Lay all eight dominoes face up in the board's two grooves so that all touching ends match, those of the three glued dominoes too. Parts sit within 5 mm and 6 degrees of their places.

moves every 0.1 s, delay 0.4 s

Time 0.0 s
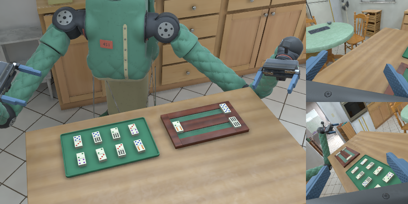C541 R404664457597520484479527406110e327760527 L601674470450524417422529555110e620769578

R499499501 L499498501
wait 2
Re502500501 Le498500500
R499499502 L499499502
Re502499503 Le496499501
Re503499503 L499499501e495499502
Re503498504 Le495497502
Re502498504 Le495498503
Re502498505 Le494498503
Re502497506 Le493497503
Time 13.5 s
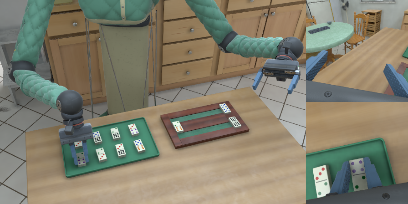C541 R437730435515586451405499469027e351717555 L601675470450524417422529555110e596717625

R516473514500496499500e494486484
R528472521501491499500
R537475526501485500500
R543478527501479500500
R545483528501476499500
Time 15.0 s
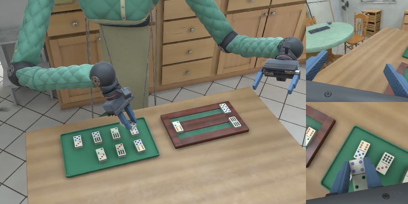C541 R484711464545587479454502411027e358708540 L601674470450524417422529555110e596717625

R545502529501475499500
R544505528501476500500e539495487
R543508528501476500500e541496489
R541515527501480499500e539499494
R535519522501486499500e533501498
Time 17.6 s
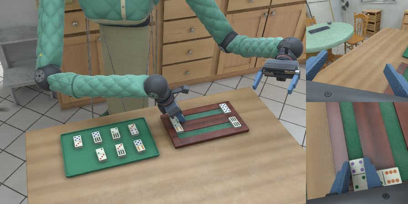C541 R529728491549586516531500405027e389707531 L601675470450524417422529555110e596717625

R496490501
R490482500500501500500
R480475497500508500500
R472473495500515500500e482502504
R468476494500520500500e479506510
R469481495500523500500e481508512
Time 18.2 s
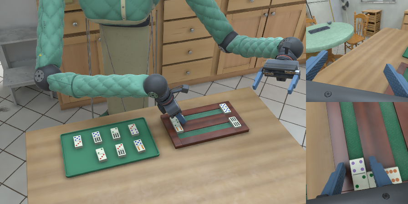C541 R529727492549586516531500405047e388707531 L601675470450524417422529555110e596717625

R468486494500525500500e481509513
R468488494500525501500e483509514
R466489493501526501500
R465491494501526501500
R466493494500525500500
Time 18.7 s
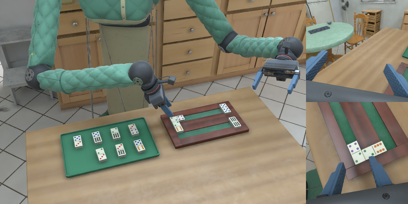C541 R516716489551586502505500400047e377708534 L601674470450524417422529555110e596717625

R464494494500526500500
R465495494500525501500
R464497494500525501500
R464498493500525501500e494510516
R463501493500526501500e487503509
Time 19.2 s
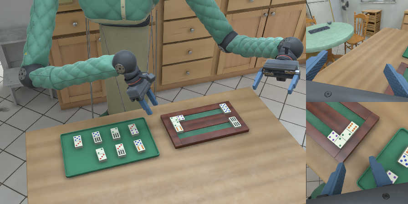C541 R499711485546586481460501408047e367713543 L601675470450524417422529555110e596717625

R464503493500525501500e477490496
R463506492500525501500e469480488
R465511492500524501500e469478488
R466516491500522501500e470478488
R477519493500513500500e477481490
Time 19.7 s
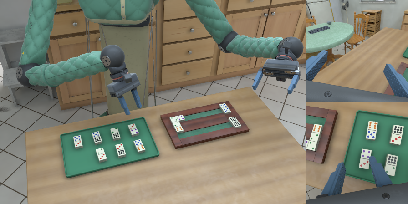C541 R480711481533587463424501435047e360717551 L601675470450524417422529555110e596717625

R487519495500506500500e486489495
R495511497
hold
hold
hold
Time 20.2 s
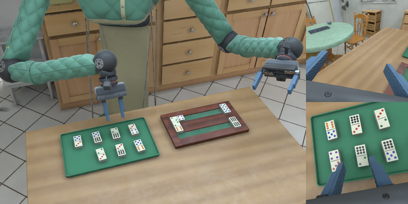C541 R464718476515587454405500469047e344707546 L601675470450524417422529555110e596717625

R499506497
R500514493
R501519491
R502518492
R502514493500500500500
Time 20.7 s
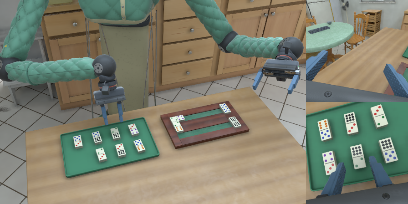C541 R463721475515587453405500470047e342706546 L601675470450524417422529555110e596717625

R501508496
R500503498
hold
hold
R499498501500500500472
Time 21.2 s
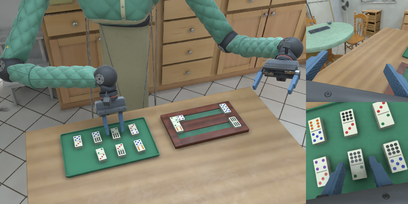C541 R464730470515587454405500470047e343708547 L601675470450524417422529555110e596717625

hold
hold
hold
hold
hold
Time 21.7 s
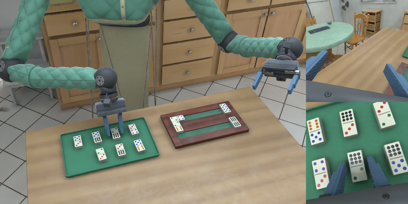C541 R464731470515587454405500470030e344708547 L601675470450524417422529555110e596717625

R502490503
R507481505500499500500
R520474506500496500500
R533472506500492500500
R544474507499485500500
R549478507499479501500
R552482507499475500500
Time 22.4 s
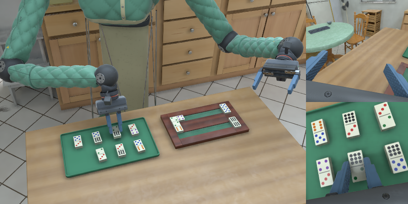C541 R465727471515587454405500469027e345707546 L601674470450524417422529555110e596717625

R553485506499475500500
R552488506499475500500
R552489507499475500500
R553491507499475500500
R552492507499476500500
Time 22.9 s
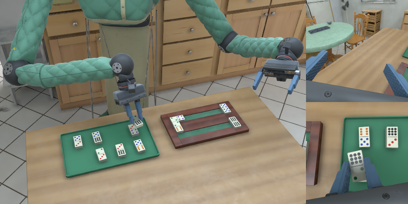C541 R488716474526587459417498444027e358702533 L601675470450524417422529555110e596717625

R553494506498475500500
R552496506499475500500
R552497506499475500500
R552498507499476500500
R552500507499476500500e548487489
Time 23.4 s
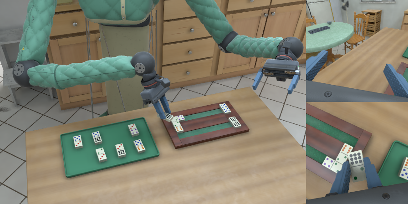C541 R516712477541587472449496414027e374695521 L601675470450524417422529555110e596717625

R550502506498476500500e550487492
R551505507498475500500e553486494
R550508506499476500500e554486497
R547514505499480500500
R540519505499486500500
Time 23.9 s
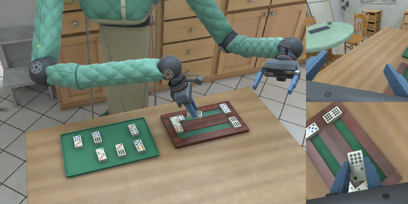C541 R543711480548587491491494401027e395686513 L601675470450524417422529555110e596717625

R527521504
R514518502
R503511501
hold
hold
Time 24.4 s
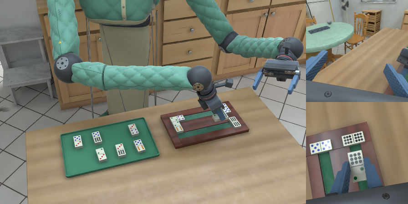C541 R568718482548587507529493404027e420680512 L601675470450524417422529555110e596717625

hold
R499502500499499500500
R499505500
R499506501
R499505501
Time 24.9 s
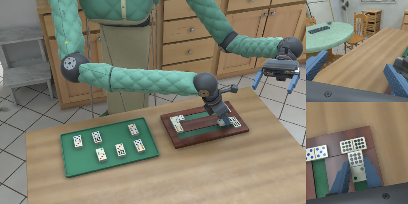C541 R572724483548587508530492405027e424682514 L601674470450524417422529555110e596717625

R499503501
R499502502
R500500503
R500500504
R501499504501500500500
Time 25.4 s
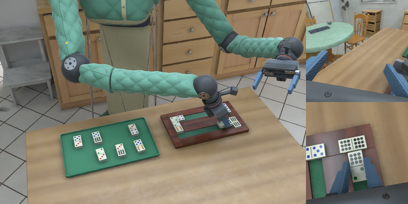C541 R572726483548587508531491405027e424682514 L601675470450524417422529555110e596717625

R501500503503500500500
R501500501506500501500
R500500500507500502520
hold
hold
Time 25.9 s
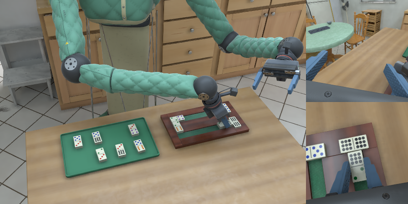C541 R573728483548587508531492405027e424683515 L601675470450524417422529555110e596717625

R500498501500500500500
R499498501
hold
hold
R495491501
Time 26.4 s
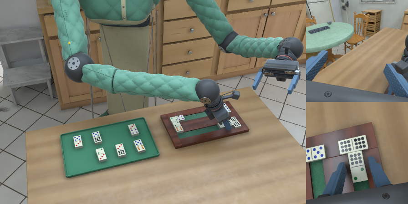C541 R573728483546587515531500405047e427683515 L601675470450524417422529555110e596717625

R489482500
R478473497500501500500e486496494
R467468496500503500500 L497498501500500500495
R455466493500507499500 L490499500
R448466493500511499500 L480500498500499500491
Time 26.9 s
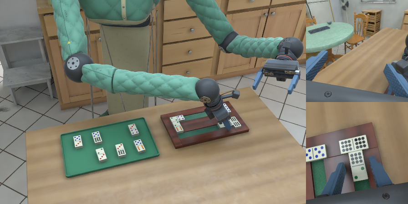C541 R572727483546587515531500405047e427682515 L601675470450524417422529555110e596717625

R444468492500514499500 L467503496502497500500
R443470492500516499500e451502498 L455505495504495501495e490508496
R441472491500517500500e450503502 L446507494507492502500e486511493
R440473491500517500500e451502503 L440508493509489502496e480514488
R439473491500517499500 L438509493511486502500e473518481
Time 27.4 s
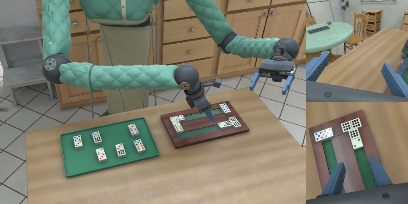C541 R552711480548587509519499402047e407681510 L596675469451524416421529554101e595718625

R440475492500517499500 L438510493511486502495e464522474
R440476491500517499500 L438510493511486503500e456525468
R439476491500517500500 L438510494512486503496e450525464
R440477491500516500500 L440510494512486502500e446523462
R442478492500516500500 L442510494511487502496e444519463
